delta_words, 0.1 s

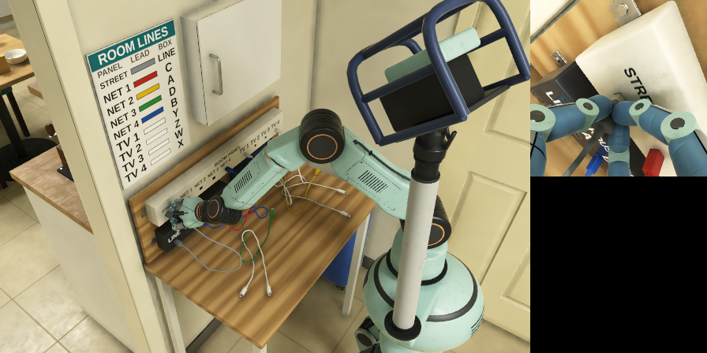R -287 987 995, -68 53 50, 31 -42 86, 6, tips 0 -15 145, 3 1 145, -12 7 146. Base. Camera 1200, 0 64 76, 100 1 0

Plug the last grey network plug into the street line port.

R left 2 down 1 away 1 tipaway 0 close 6t499511494i497497498m513489491 B500500500
